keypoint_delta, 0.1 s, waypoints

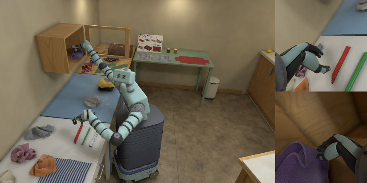R -669 803 2012, -47 86 21, -86 -50 13, 2, tips 6 28 104, 18 40 105, 4 45 107. L -425 1086 1179, -12 99 6, 89 14 -44, 42, tips 13 -12 105, 18 -67 105, 4 -67 105. Base. Camera 1227, 3 54 84, 100 -5 0

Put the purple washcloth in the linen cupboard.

R481506502497498500505503499t509521493i498490495m500489494 L500499499505501499496501502t500500500i500499500m500499500 B500500500
